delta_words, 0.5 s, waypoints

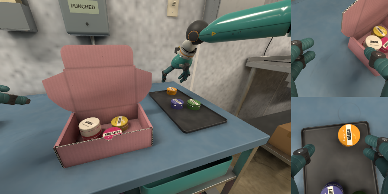R 138 162 559, -15 83 53, 96 1 26, 79, tips 0 -49 146, 12 47 146, -12 47 147. L -302 104 226, 33 57 75, 92 0 -40, 79, tips 0 49 145, 12 -48 147, -12 -48 147. Base. Head -17 25. Camera 262, 0 42 91, 100 0 0

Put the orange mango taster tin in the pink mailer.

R right 8 down 28 away 42 tipaway 1 cw 6 open 1t500500500i500500500m500500500 L right 0 tipaway 0t500500500i500500500m500500500 B500500500
